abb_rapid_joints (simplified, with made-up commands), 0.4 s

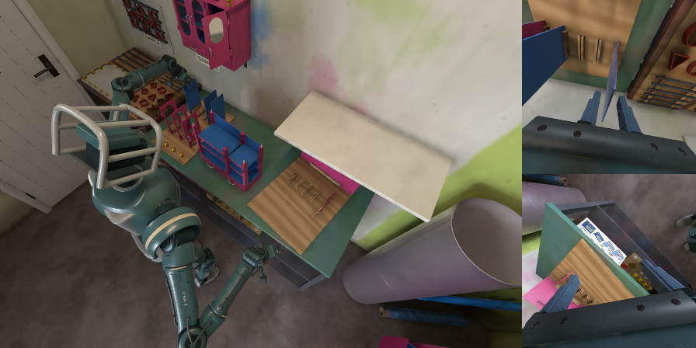R joints -49 53 44 135 59 -75 -54, 305 -420 169, 42 0 -91, -85 34 -39, 110. L joints 103 65 -118 49 105 -59 -4, 545 642 236, 36 12 -93, -26 97 3, 30. Torso joints 491. Base. Camera 102 -559 1234, 34 38 -86, 78 -63 3
T_ROB_R: MoveAbsJ [-48.7,52.7,44.0,135.2,59.2,-75.5,-53.8], v10, fine, tool0;
T_ROB_R: g_MoveTo 110.0;
T_ROB_L: MoveAbsJ [102.6,65.0,-118.0,48.5,105.1,-59.1,-4.2], v10, fine, tool0;
T_ROB_L: g_MoveTo 29.7;
Set_torso [490.9];
Set_base [0.0,0.0,0.0];

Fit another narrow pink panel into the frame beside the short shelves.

T_ROB_L: MoveAbsJ [99.6,63.4,-117.1,45.7,106.8,-57.7,-5.7], v40, fine, tool0;
Set_base [0.0,-0.1,0.0];
